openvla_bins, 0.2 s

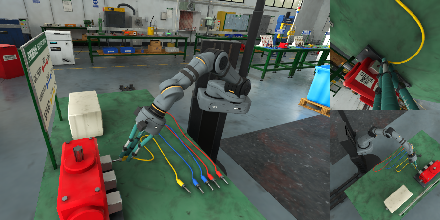R -146 172 688, -57 80 17, 72 39 57, 18. Base. Camera 539, 6 -89 -45

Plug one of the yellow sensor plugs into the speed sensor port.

125 129 127 128 129 126 0 128 128 128
